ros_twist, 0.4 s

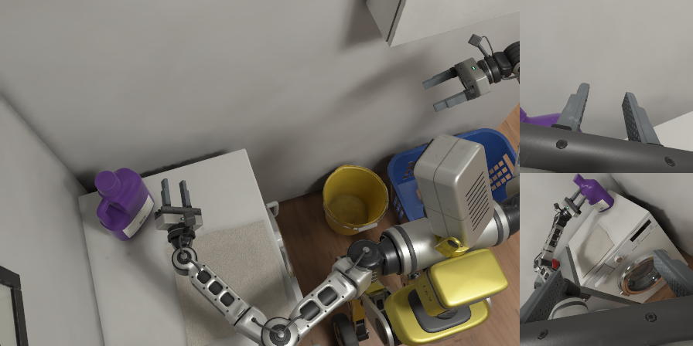R 357 -52 384, 6 90 -43, 80 -30 -51, 110. L 383 633 245, 99 -10 -2, -9 -79 -60, 42. Camera -172 550 1475, 39 -11 -92, -30 -95 -2

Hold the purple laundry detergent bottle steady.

right_twist: {linear: {x: 0.002, y: 0.014, z: -0.003}, angular: {x: -0.10, y: 0.14, z: -0.13}}
right_gripper: {position: 0.110}
left_twist: {linear: {x: -0.037, y: 0.119, z: -0.046}, angular: {x: -0.48, y: -0.10, z: 0.49}}
left_gripper: {position: 0.042}
